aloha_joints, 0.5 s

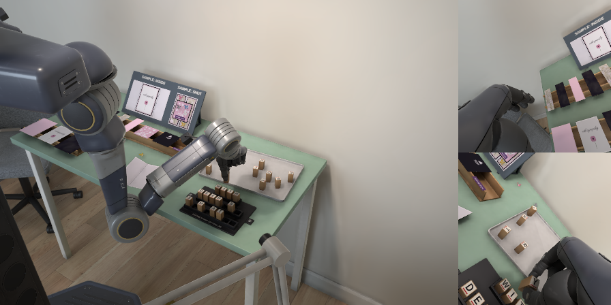R joints 79 10 -31 109 35 -92 -45, 370 -402 86, 1 0 -100, 99 12 1, 4, tips 15 33 124, 16 59 126, 7 45 63, -10 42 56, -22 42 51. L joints 70 72 -52 111 65 -98 24, 455 329 321, 0 0 -100, -100 0 0, 96, tips 15 12 123, 21 -106 124, 4 -106 125, -13 -107 122, -28 -104 102. Torso joints 499. Base. Camera -504 -684 801, 78 25 -57, 30 -95 0
[1.227, 1.263, -0.905, 1.934, 1.142, -1.714, 0.419, 1.00, 0.015, 0.012, 0.123, 0.021, -0.106, 0.124, 0.004, -0.106, 0.125, -0.013, -0.107, 0.122, -0.028, -0.104, 0.102, 1.382, 0.177, -0.536, 1.907, 0.609, -1.614, -0.786, 0.04, 0.015, 0.033, 0.124, 0.016, 0.059, 0.126, 0.007, 0.045, 0.063, -0.010, 0.042, 0.056, -0.022, 0.042, 0.051, 0.499, 0.000, 0.000, 0.000]

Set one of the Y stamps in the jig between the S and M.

[1.226, 1.263, -0.905, 1.934, 1.142, -1.714, 0.419, 1.00, 0.015, 0.012, 0.123, 0.021, -0.106, 0.124, 0.004, -0.106, 0.125, -0.013, -0.107, 0.122, -0.028, -0.104, 0.102, 1.437, -0.347, -0.425, 2.280, 0.336, -1.517, -0.800, 0.00, 0.017, 0.044, 0.121, 0.018, 0.047, 0.122, 0.007, 0.045, 0.063, -0.010, 0.041, 0.057, -0.021, 0.042, 0.051, 0.499, 0.000, 0.000, 0.000]
